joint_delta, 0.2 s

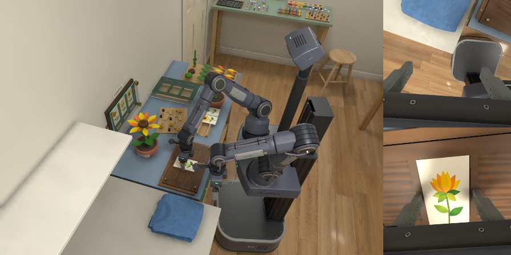R joints -25 60 4 89 -31 45 67, 464 31 27, 0 0 -100, -26 -96 0, 81. L joints -2 -6 -10 114 -22 70 0, 322 321 253, 0 0 -100, 0 -100 0, 110. Torso joints 499. Base. Camera 418 1011 1335, 1 -69 -72, -100 -4 2

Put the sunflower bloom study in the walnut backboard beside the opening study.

R500499500503500499500500 B500500500
